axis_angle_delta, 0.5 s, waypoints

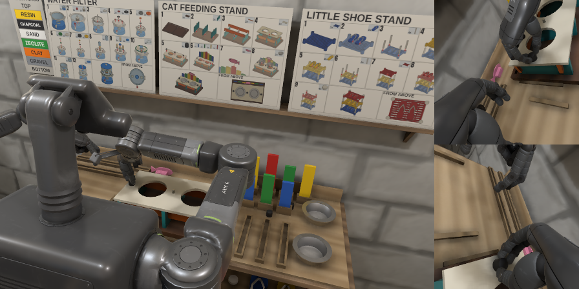R 480 144 912, 11 -9 -99, 70 71 1, 11, tips 14 34 124, 24 60 125, 6 60 125, -10 43 56, -22 41 51. L 460 313 949, 0 0 -100, -69 72 0, 70, tips 15 -4 125, 23 -89 126, 6 -90 126, -10 -40 66, -22 -39 60. Base. Camera -284 -342 1510, 86 22 -47, 26 -96 3

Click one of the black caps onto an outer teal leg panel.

right position: -0.1 0.0 0.3; rotation: 0.51 -0.80 0.33 0.1; gripper: 0.0; thumb: 0.2 1.9 -0.7; index: -0.2 -1.0 -0.3; middle: 0.0 -0.9 -0.4; ring: 0.0 0.0 0.0; little: 0.0 0.0 0.0
left position: -0.1 -0.1 0.0; rotation: 0.32 -0.93 -0.19 0.1; gripper: 7.0; thumb: 0.0 0.1 0.0; index: 0.0 -0.1 0.0; middle: 0.0 0.0 0.0; little: 0.0 0.0 0.0
base: 0.0 0.0 0.0
